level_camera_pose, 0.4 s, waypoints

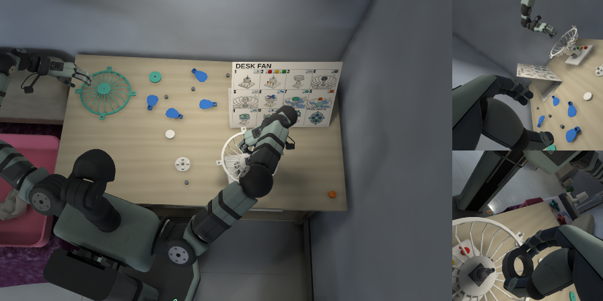R 160 1339 538, 0 100 -1, -97 0 -25, 39, tips 12 13 105, 20 64 105, 5 65 105, -9 35 47. L -437 1268 736, 39 92 1, -92 39 -2, 52, tips 12 -7 104, 20 -72 105, 5 -72 105, -8 -34 55. Base. Camera 1580, 5 93 37, 100 -5 0
R540835384500600499403500475039t500500500i500500500m500500500r500500500 L391817434539592501408539498052t500500500i500500500m500500500r500500500 B500500500

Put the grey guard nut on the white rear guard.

R541835384500600499403500475024t501518497i499490499m500491498 L392817434539592501408539498052i500501500 B502518479
